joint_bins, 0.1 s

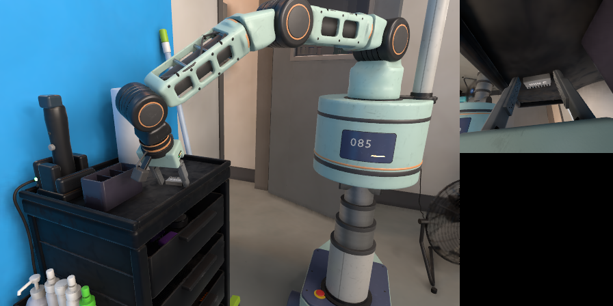R joints 31 82 -4 41 -17 80 -38, 543 -425 853, -49 -10 -87, 20 -98 0, 56. Torso joints 236. Camera 1072 -25 1118, -87 -41 -28, -42 91 0

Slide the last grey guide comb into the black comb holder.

128 128 128 128 128 128 128 127 128
